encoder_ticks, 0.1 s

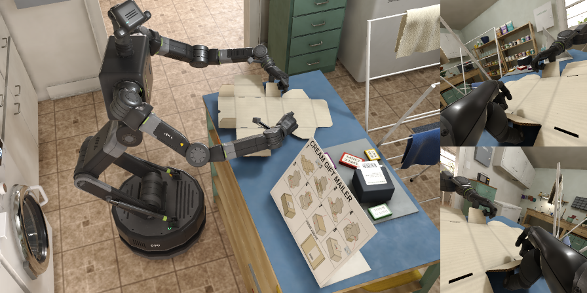R joints 57 23 -39 54 101 -53 -42, 653 -100 36, 5 58 -81, 68 57 45, 27, tips 16 17 107, 16 75 108, 6 44 74, -10 40 66, -21 39 59. L joints 55 19 -27 53 90 -59 -42, 654 105 36, 5 -58 -81, -69 57 -45, 28, tips 16 -17 107, 16 -75 108, 6 -44 74, -10 -40 66, -21 -39 60. Torso joints 281. Base. Camera 402 -1499 1412, -2 68 -73, 100 -2 -4
2701,2308,1608,2658,3201,1440,1566,27,16,17,107,16,75,108,6,44,74,-10,40,66,-21,39,59,2669,2262,1744,2654,3077,1372,1574,28,16,-17,107,16,-75,108,6,-44,74,-10,-40,66,-21,-39,60,281,0,0,2048

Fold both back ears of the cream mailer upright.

2703,2333,1599,2689,3183,1437,1598,22,22,23,104,16,75,108,6,43,75,-10,40,66,-21,39,59,2665,2282,1738,2682,3062,1369,1596,22,21,-22,105,16,-74,107,6,-43,74,-9,-40,66,-21,-39,60,281,0,0,2048
